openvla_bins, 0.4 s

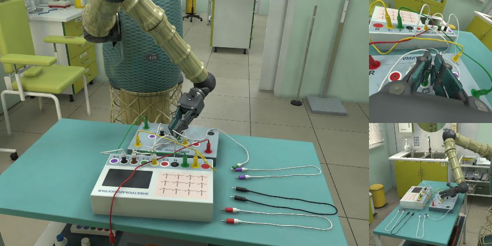R -31 21 1149, -47 76 -44, -85 -26 46, 12. Camera 664, 2 -88 -48

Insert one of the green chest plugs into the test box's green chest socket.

132 124 133 133 130 126 0
